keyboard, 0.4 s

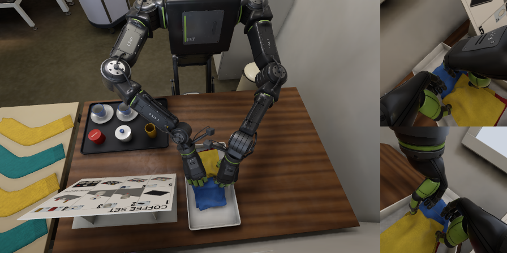R 51 732 143, 17 98 -6, 30 -11 -95, 36, tips 15 21 124, 21 72 125, 4 72 125, -13 73 122, -28 75 110. L 121 733 151, -8 97 25, 15 -23 96, 35, tips 15 -22 124, 21 -72 125, 4 -72 125, -13 -72 122, -28 -74 110. Base. Camera 802, 1 90 44, 100 -1 0

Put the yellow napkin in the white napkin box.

R> r31 w3 L> d5 r31 w3 i1 x1
